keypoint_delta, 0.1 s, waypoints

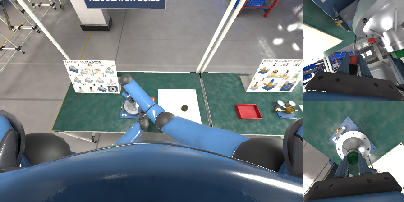R -142 757 395, 0 100 0, 58 0 81, 29. L -33 792 388, 9 47 88, -77 -52 36, 25. Base. Camera 942, 0 89 45, 100 0 0

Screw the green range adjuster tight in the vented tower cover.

R501500499493501490507501510 L502499500517514490478488509 B500500500
